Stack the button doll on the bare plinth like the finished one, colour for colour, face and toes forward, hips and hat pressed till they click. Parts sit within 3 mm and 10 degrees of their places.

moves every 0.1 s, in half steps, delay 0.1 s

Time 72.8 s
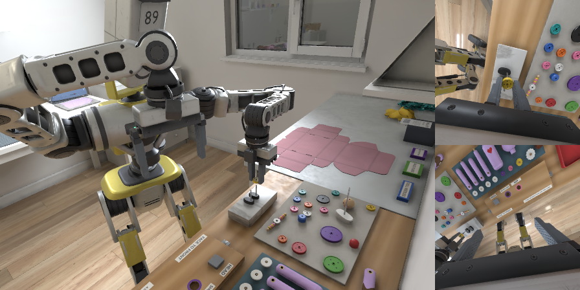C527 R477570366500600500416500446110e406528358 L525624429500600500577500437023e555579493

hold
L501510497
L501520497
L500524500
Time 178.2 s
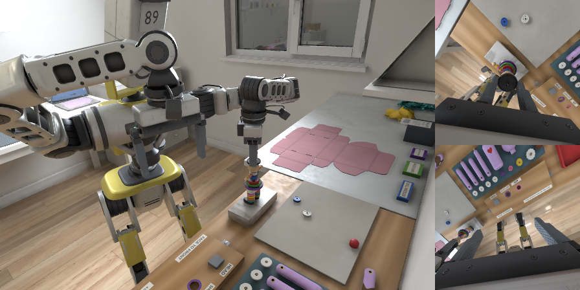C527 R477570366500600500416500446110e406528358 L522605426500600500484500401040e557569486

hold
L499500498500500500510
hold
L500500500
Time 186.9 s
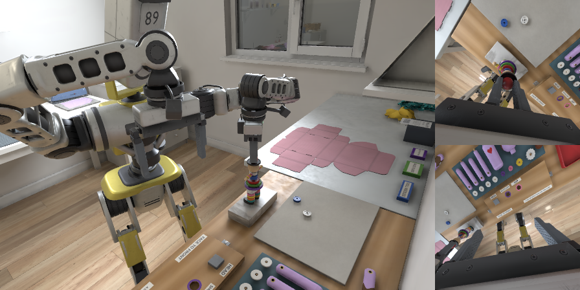C527 R477570366500600500416500446110e406528358 L522603426500600500483500401022e557570485

hold
hold
L500498500
L500484500
L503466501500500500540
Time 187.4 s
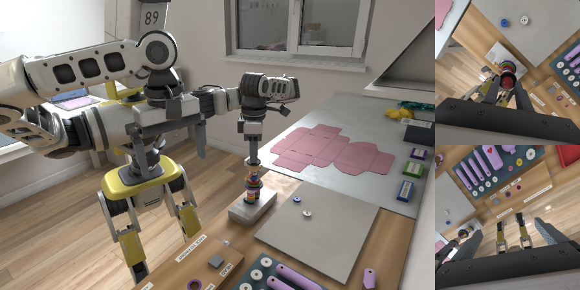C527 R477570366500600500416500446110e406528358 L522602426500600500483500401031e557569485

L521452509500500500540
L544446519500500500540e494482528
L566452530500500500539
L576462534e487490555
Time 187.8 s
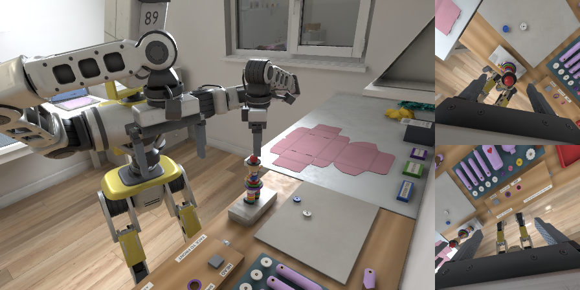C527 R477570366500600500416500446110e406528358 L527593428500600500484500401088e557566487

L576472534e484482556
L571476532e482476551
L555486525e486486536
L536494516e492496523
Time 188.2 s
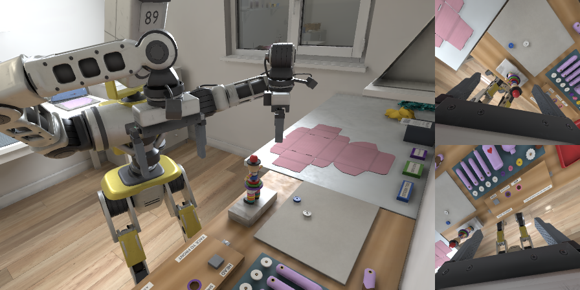C527 R477570366500600500416500446110e406528358 L544585436500600500484500401110e553563500

L518498508e497498508
Le498496505
hold
hold
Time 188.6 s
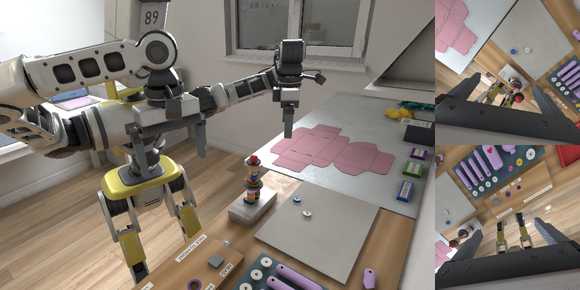C527 R477570366500600500416500446110e406528358 L548585437500600500484500401110e552562502

hold
hold
hold
hold
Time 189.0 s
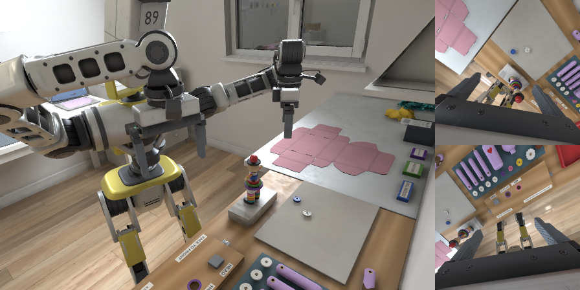C527 R477570366500600500416500446110e406528358 L548585437500600500483500401110e552562502

hold
hold
hold
hold
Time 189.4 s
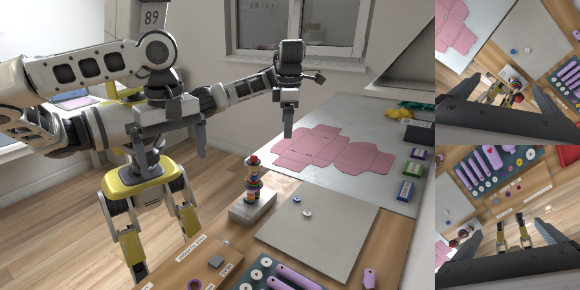C527 R477570366500600500416500446110e406528358 L548585437500600500483500401110e552562502

done
